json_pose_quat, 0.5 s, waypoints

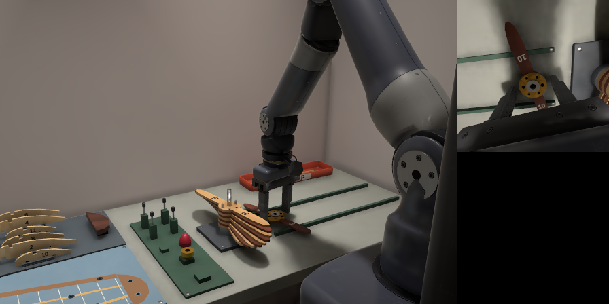R 486 -24 27, 0 0 -100, -17 98 0, 63. Base. Camera -277 539 476, 83 -47 -30, -50 -87 0
{"arm": {"position": [0.486, -0.024, 0.027], "rotation": [0.001, 0.088, -0.996, -0.001], "gripper": 0.063}, "base": [0.000, 0.000, 0.000]}

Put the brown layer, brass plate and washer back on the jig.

{"arm": {"position": [0.486, -0.024, 0.024], "rotation": [-0.003, 0.088, -0.996, 0.000], "gripper": 0.044}}
